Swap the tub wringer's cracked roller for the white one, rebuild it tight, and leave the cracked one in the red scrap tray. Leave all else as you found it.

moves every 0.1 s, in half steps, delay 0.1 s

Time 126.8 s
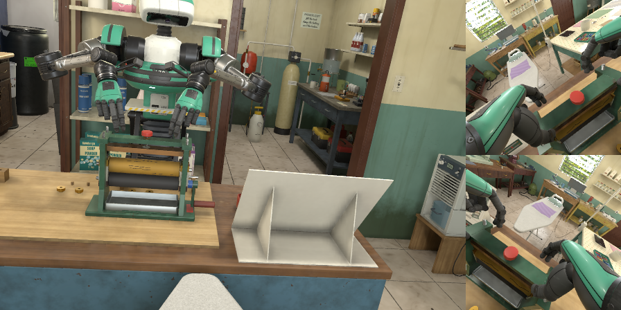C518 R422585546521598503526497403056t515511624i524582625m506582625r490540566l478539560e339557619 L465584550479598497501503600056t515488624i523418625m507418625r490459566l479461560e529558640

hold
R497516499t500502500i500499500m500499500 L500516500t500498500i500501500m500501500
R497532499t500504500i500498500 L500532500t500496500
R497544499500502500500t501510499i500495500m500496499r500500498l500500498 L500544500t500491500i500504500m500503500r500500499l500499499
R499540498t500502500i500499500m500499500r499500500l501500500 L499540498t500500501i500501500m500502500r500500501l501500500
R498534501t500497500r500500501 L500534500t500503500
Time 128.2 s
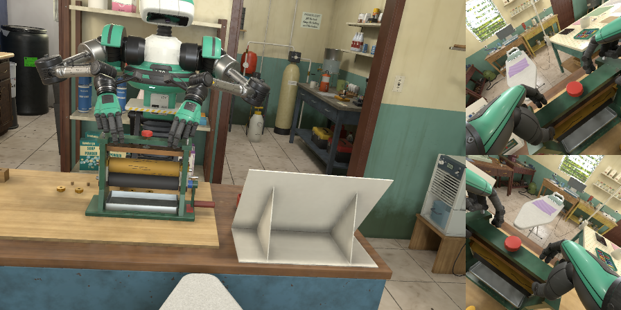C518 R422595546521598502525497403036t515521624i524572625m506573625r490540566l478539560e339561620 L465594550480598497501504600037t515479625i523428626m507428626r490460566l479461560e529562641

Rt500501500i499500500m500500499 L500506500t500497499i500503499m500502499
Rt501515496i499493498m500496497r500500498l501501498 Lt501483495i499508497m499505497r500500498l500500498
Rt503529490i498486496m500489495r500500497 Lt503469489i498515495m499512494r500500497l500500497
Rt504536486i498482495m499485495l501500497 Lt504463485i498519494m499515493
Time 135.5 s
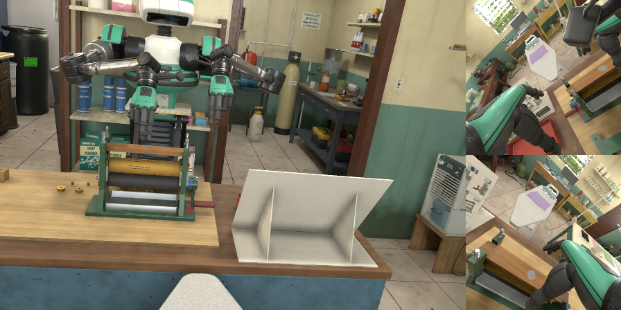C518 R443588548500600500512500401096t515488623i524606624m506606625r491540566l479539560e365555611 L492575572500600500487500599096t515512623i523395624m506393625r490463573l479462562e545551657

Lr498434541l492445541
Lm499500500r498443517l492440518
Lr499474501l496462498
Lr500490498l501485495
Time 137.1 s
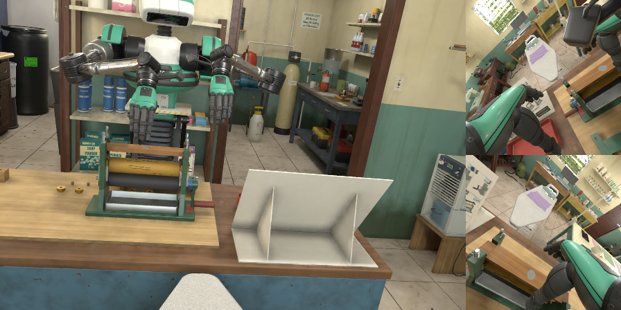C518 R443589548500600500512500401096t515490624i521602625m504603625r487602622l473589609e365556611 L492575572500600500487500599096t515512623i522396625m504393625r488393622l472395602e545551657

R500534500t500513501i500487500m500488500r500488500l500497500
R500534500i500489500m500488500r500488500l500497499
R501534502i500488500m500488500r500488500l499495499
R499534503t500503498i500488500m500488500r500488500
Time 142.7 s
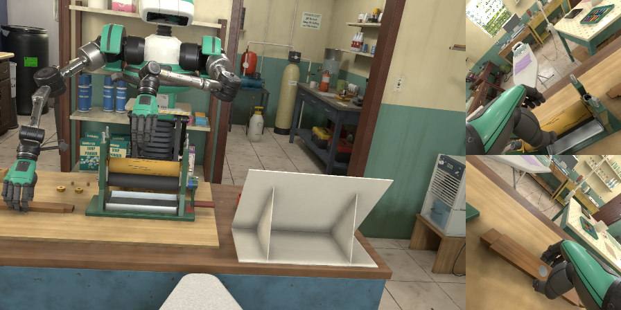C518 R357652530500600500511500401037t515520624i521572625m504572625r487572622l472567609e333574630 L437594547500600500487500599064t515493625i521414626m504413625r488412622l472411609e500557625

Rt500499500i500502500m500502500r500503500l500503500
R500502500t500494500i500505500m500505500r500505500l500506500
Rt500489500i500512500m500510500r500509500l501512500
Rt500488500i500514500m500508500r500508500l500514500
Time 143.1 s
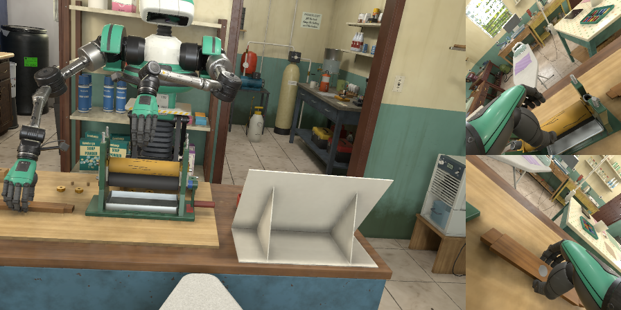C518 R357652530500600500511500401048t515515624i521578625m504579625r487578622l472576609e334574630 L437594547500600500487500599064t515493625i521414626m504413625r488412622l472411609e500557625

Rt500490500i500512500
Ri500507499l500504500
R500492500t500498500 L500506500t500499500r500503500l500502500
R500474500t500503500i500497500 L500522500t500490500i500505500m500503500
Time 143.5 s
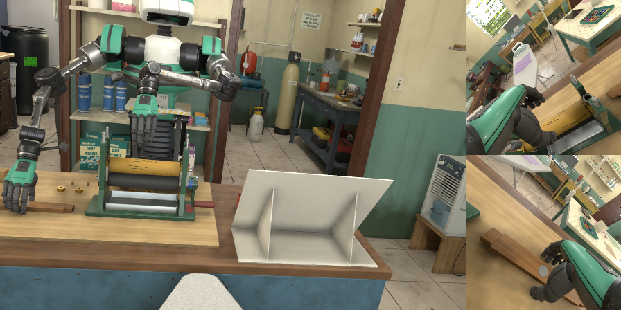C518 R357652530500600500511500401065t515506624i521590625m504583625r487583622l472586609e333574630 L437594546500600500487500599064t515493625i521414626m504413625r488413622l473411609e500558625

R500450500t500508500m500499500 L500542500t500499500i500501500m500501500
R504428502t501518499i500491501m500496500 L500556500t500489499i500506499m500504499
R509412506499490498500t500503500i500495500m500498500r500498500l500497500 L498562501t500503500i500499500m500501500
R518402509495468496500t500501500i500498500m500499500 L498562501t500504500e499520506
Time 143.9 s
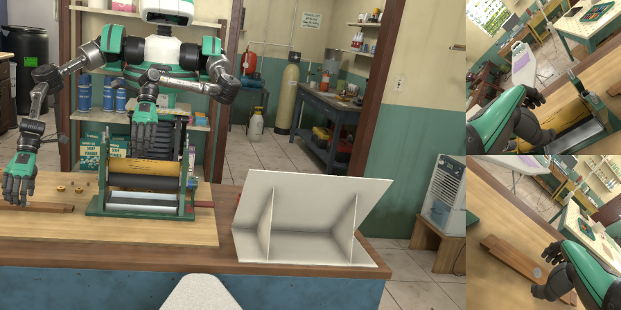C518 R358642530500600500511500401049t516518624i521583625m504581625r487583622l472585609e328570632 L437603546500600500487500599052t515485624i521419625m504416625r488415622l472413609e499562626

R525398512493448493500t499495500i500498500 L500556500
R533396514491438490500 L500546500
R537394516491434490500 L498538501t500495500i500505500m500505500r500505500l500505500
R538396518491432490500 L500530500t500488500i500511500m500511500r500511500l500511500
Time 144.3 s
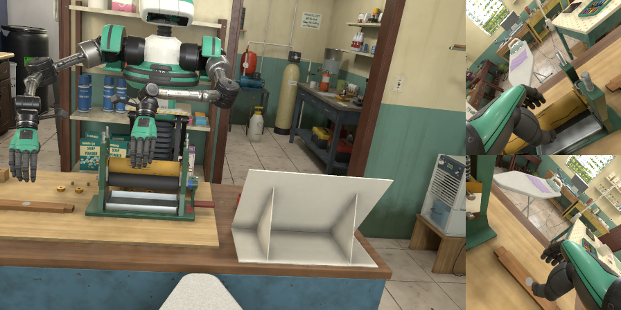C518 R363622532505600495544493411052t515514624i521580625m504580625r487581622l472582609e322564635 L437614546500600500488500599059t515490625i521416626m504416625r488415622l472413609e499565627

R540398516491432490500 L501522502i500512500m500512500r500512500l500512500
R540396516491434490500 L501510502t500499500i500500499m500500499r500505500l500505500
R543398517491434490500 Lt501490498i500501499m500499499
R546404517491432490500e534478460 Lt502478495i500508498m500502498r500503499
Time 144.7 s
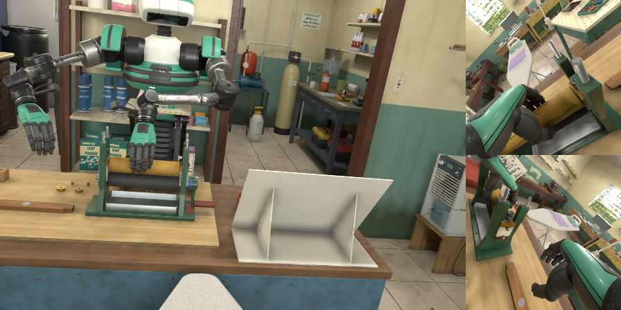C518 R372599536516598492581483445052t515513624i521580625m504580625r487581622l472582609e324561631 L437617547500600500488500599045t515484625i521424625m504423625r488425622l472424609e498567628

R556416518493434490500e543474456 L502502499t502470492i500514498m500506499r500504499
R569428521495442489500 Lt502473493r500505499
R584446525498450489500 Lt502470492i499517497m500510498l500504500
R594462528498458489500
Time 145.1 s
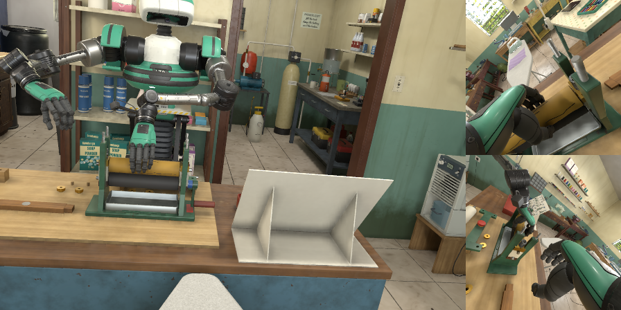C518 R383585540524597495594475478052t515513624i521580625m504580625r487581622l472582609e332557623 L437617547500600500488500599042t515481624i521425625m504424625r488424621l472424609e498566628

R601478531499462488500
R603490532499466488500
R592508529500470490500
R571538522501478494500
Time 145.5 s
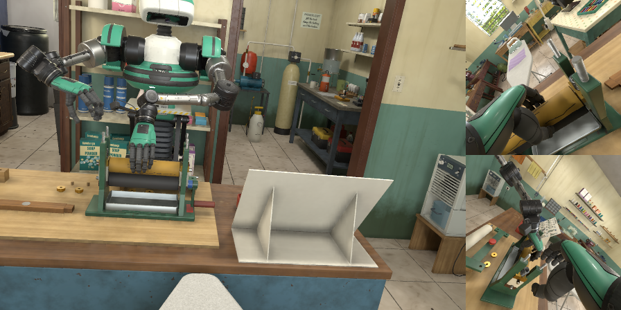C518 R403581547532595501595468503052t515513624i521580625m504580625r487581622l472582609e342559618 L437617547500600500488500599042t515482624i521426625m504425625r487425621l472427609e498566628

R545562513501488497500e522522497
R521572505e509524503
R506568501e504524507
R500560500e505522504
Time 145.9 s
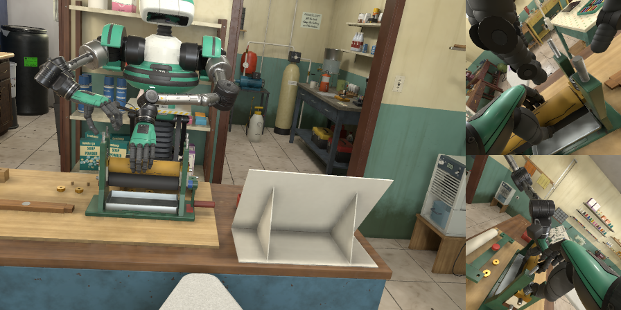C518 R411593549534594504593466511052t515513624i521580625m504580625r487581622l472582609e345564618 L437617547500600500488500599042t515482624i521426625m504425625r487425621l472427609e498566628

R502548499
R503536501
R503524501
R500512500
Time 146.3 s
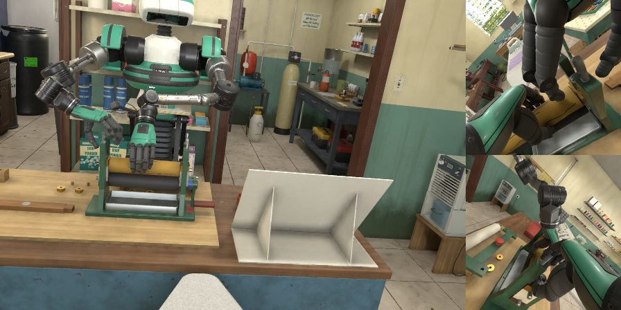C518 R411602549534594504593466510052t515513624i521580625m504580625r487581622l472582609e346567619 L437617547500600500488500599042t515482624i521426625m504425625r487425621l472427609e498566628

hold
hold
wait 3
R501500497
hold
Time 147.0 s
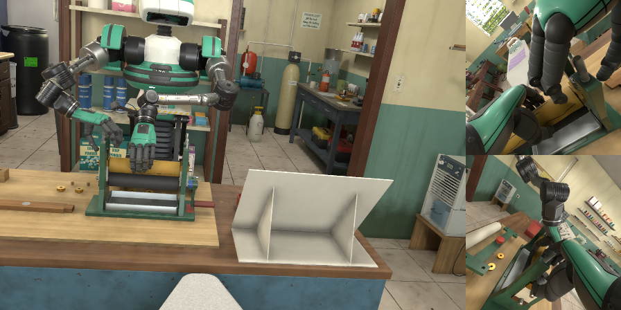C518 R411603549534594504593466510052t515513624i521580625m504580625r487581622l472582609e346567619 L437617547500600500488500599042t515482624i521426625m504425625r487425621l472427609e498566628

hold
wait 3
R501498497500498500500 L502496499500500507500t502467490
R504498495 L503492501499500513500t503466490i500517496
R504498495500498500500 L504484499498498518500
